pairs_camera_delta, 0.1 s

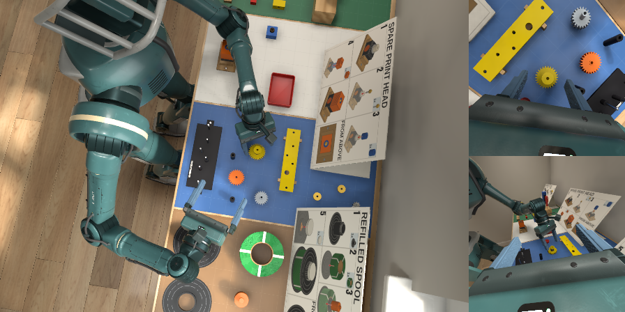R -31 98 1108, 44 -83 33, 89 37 -25, 110. L 75 -30 1351, 14 55 82, -93 36 -9, 74. Base. Camera 1368, 1 -22 -98

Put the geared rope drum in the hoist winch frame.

R: position x=+0 y=+0 z=+0 | L: position x=-2 y=+9 z=+15 rotation rx=+0.0 ry=-0.6 rz=-0.4 | base forward=+0 left=+0 turn_left=+0.0
